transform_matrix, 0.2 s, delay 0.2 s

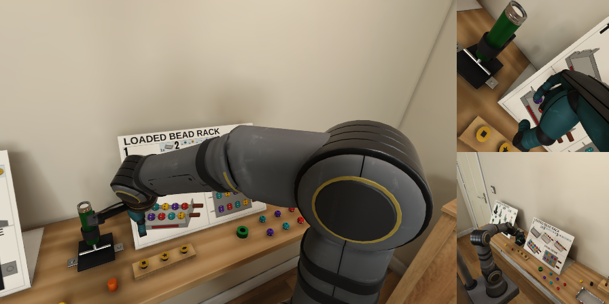R 418 163 110, -4 -7 -100, 100 -4 -3, 23, tips 13 13 90, 14 61 91, 5 37 62. Base. Camera -19 202 516, 77 -46 -44, -48 -87 7
matrix: 0.036 0.999 -0.037 0.418 0.997 -0.038 -0.067 0.163 -0.068 -0.034 -0.997 0.110; gripper: 0.023; thumb: 0.013 0.013 0.090; index: 0.014 0.061 0.091; middle: 0.005 0.037 0.062
base: 0.000 0.000 0.000

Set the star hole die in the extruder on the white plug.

matrix: 0.283 0.959 0.005 0.385 0.959 -0.283 -0.003 0.117 -0.001 0.006 -1.000 0.062; gripper: 0.020; thumb: 0.014 0.017 0.090; index: 0.014 0.062 0.092; middle: 0.005 0.036 0.062
